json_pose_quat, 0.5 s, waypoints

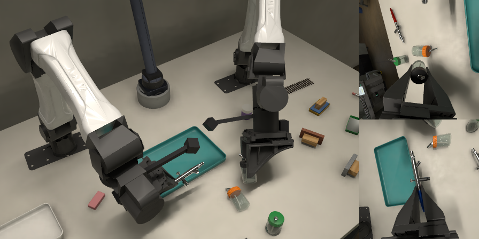R 360 -130 89, -14 45 -88, 99 6 -12, 10. L 405 41 69, 55 -27 -79, -72 32 -62, 32. Camera 775 -341 739, -62 35 -70, 49 87 -1
{"right": {"position": [0.360, -0.130, 0.089], "rotation": [0.211, -0.677, -0.695, -0.116], "gripper": 0.010}, "left": {"position": [0.405, 0.041, 0.069], "rotation": [0.167, -0.512, 0.795, -0.280], "gripper": 0.032}}

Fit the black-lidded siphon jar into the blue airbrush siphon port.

{"right": {"rotation": [0.212, -0.677, -0.695, -0.116], "gripper": 0.000}, "left": {"position": [0.438, -0.022, 0.102], "rotation": [0.333, -0.494, 0.658, -0.461], "gripper": 0.022}}
